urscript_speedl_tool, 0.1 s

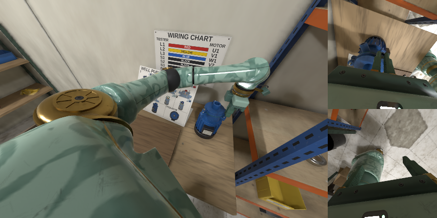R 329 612 -202, 0 100 -1, 47 -1 -88, 110. L 302 385 344, 0 100 -1, -31 -1 -95, 9. Base. Head 55 46. Camera 599, 0 72 69, 100 0 0

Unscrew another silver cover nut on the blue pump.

speedl(in_tool([0.000, 0.000, 0.000, 0.00, 0.00, 0.00]), a=5) # right
rq_move(0) # right
speedl(in_tool([0.000, 0.011, 0.000, -0.01, -0.02, 2.18]), a=5) # left
rq_move(202) # left
set_base([0.000, 0.000, 0.00])
set_head([0.00, 0.00])
